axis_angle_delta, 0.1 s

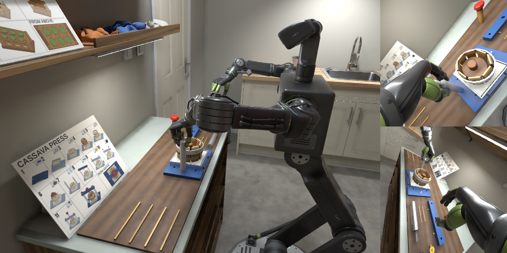R 392 -332 243, 17 22 -96, 56 78 27, 40, tips 15 19 124, 23 75 125, 7 75 125, -10 40 66, -21 40 59. L 465 102 171, -1 0 -100, -94 35 1, 17, tips 16 -28 124, 24 -60 125, 6 -61 125, -10 -42 56, -22 -42 51. Base. Camera 161 1078 699, 25 -88 -40, -96 -27 0

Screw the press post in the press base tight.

right position: 0.0 0.0 0.0; gripper: 4.0; thumb: 0.0 0.0 0.0; index: 0.0 0.1 0.0; ring: 0.0 0.0 0.0; little: 0.0 0.0 -0.1
left position: 0.0 0.0 0.0; rotation: 0.00 -0.01 -1.00 19.0; gripper: 0.3; thumb: 0.0 -1.3 -0.4; index: -0.1 0.7 -0.3; middle: 0.0 0.7 -0.3; ring: -0.1 -0.1 -0.1; little: 0.1 0.1 0.1
base: 0.0 0.0 0.0
